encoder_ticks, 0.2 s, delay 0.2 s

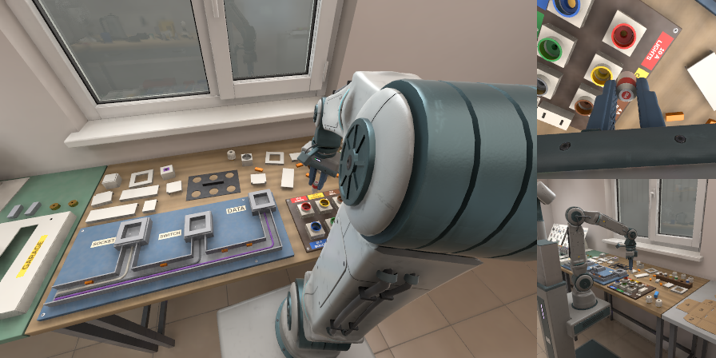R joints 21 -6 -5 123 -1 63 34, 354 -145 120, 0 -1 -100, 85 52 0, 19. Torso joints 355. Base. Camera 1 125 550, 68 -22 -70, -31 -95 0
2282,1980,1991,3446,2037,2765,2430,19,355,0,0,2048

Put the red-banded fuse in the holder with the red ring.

2266,1944,2014,3529,2039,2721,2469,0,355,0,0,2048
